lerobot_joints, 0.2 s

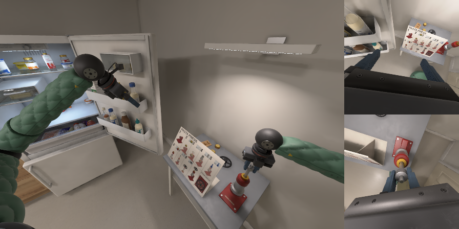R joints 58 67 -68 131 -104 92 75, 561 -303 1136, 0 0 -100, -23 -97 0, 29. L joints 49 64 -19 134 -99 93 20, 618 321 1438, 52 -28 -81, -56 -82 -8, 110. Torso joints 904. Base. Camera 150 17 1684, 83 16 -54, 19 -98 0
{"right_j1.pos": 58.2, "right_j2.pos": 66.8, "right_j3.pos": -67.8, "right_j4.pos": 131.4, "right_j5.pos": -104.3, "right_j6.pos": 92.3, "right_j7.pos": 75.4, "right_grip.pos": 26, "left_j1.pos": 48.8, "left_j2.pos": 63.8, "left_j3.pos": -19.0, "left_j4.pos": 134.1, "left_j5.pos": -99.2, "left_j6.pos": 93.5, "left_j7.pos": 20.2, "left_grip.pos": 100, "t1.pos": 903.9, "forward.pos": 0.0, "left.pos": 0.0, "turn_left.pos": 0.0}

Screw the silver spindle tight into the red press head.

{"right_j1.pos": 56.3, "right_j2.pos": 66.5, "right_j3.pos": -65.7, "right_j4.pos": 131.4, "right_j5.pos": -104.3, "right_j6.pos": 92.6, "right_j7.pos": 103.9, "right_grip.pos": 0, "left_j1.pos": 48.8, "left_j2.pos": 63.8, "left_j3.pos": -18.9, "left_j4.pos": 134.1, "left_j5.pos": -99.2, "left_j6.pos": 93.5, "left_j7.pos": 20.2, "left_grip.pos": 100, "t1.pos": 903.9, "forward.pos": 0.0, "left.pos": 0.0, "turn_left.pos": 0.0}
